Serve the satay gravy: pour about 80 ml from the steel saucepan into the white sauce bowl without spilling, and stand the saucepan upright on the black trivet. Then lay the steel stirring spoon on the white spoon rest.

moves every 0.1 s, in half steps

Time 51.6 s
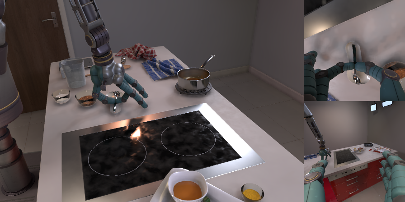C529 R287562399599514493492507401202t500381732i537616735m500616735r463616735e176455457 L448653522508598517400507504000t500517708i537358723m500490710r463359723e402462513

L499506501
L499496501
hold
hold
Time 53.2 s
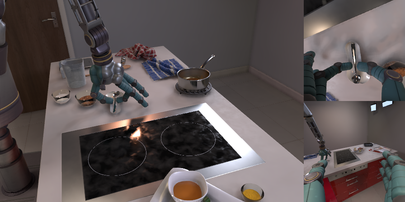C529 R287562399599514493492507401202t500381732i537616735m500616735r463616735e176455457 L448652522508598517400507504016t500524708i537349718m500480710r463350718e402462513

Li500486489r500485489
Li500491492r500490492
Li500494495
L499488501r500497497
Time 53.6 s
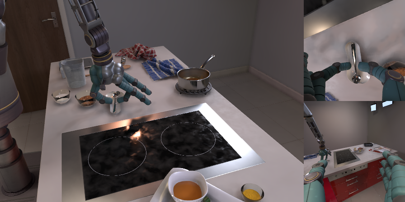C529 R287562399599514493492507401202t500381732i537616735m500616735r463616735e176455457 L448652522508598517400507504021t500527707i537337707m500477710r463338708e402462513

L497478500
L497462500t500500501
L496450502t500499500i500499500
L490428505
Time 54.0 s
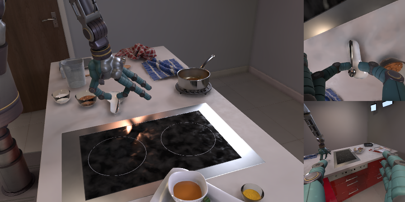C529 R287562399599514493492507401202t500381732i537616735m500616735r463616735e176455457 L448644522508598517400508504021t500527708i537335706m500477710r463336707e398457515

L479412508t500499500
L467402510
L454404513i500498498
L454418513i500497497
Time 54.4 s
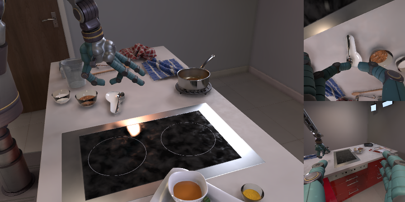C529 R287562399599514493492507401202t500381732i537616735m500616735r463616735e176455456 L441625523509598516400509504021t500526708i537338709m500477710r463336707e386442525

L459434509
L472454507
L481472507
L490486505i500496496
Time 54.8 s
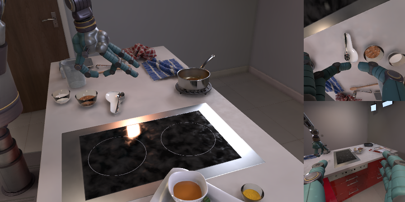C529 R287562399599514493492507401202t500381732i537616735m500616735r463616735e176455456 L436617525509598517400508504021t500526708i537339709m500477710r463336707e378434532

hold
hold
hold
hold
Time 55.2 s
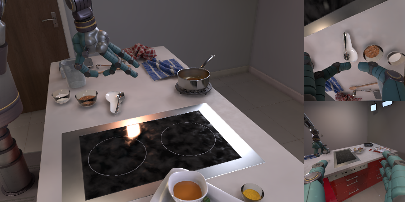C529 R287562399599514493492507401202t500381732i537616735m500616735r463616735e176455457 L436617525508598517400507504021t500526708i537339710m500477710r463336707e378434532

hold
hold
hold
hold
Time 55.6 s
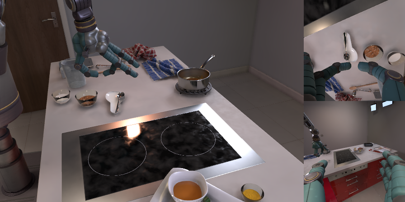C529 R287562399599514493492507401202t500381732i537616735m500616735r463616735e176455457 L436617525508598517400507504021t500526708i537339710m500477710r463336707e378434532

hold
hold
hold
hold
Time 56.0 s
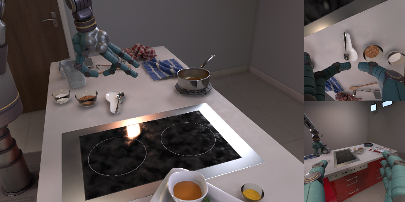C529 R287562399599514493492507401202t500381732i537616735m500616735r463616735e176455457 L436617525508598517400507504021t500526708i537339710m500477710r463336707e378434532

hold
hold
hold
hold
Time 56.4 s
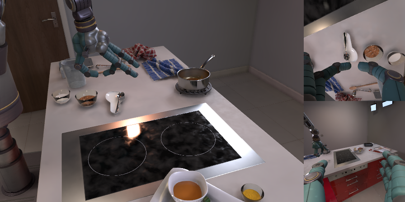C529 R287562399599514493492507401202t500381732i537616735m500616735r463616735e176455457 L436617525508598517400507504021t500526708i537339710m500477710r463336707e378434532

done
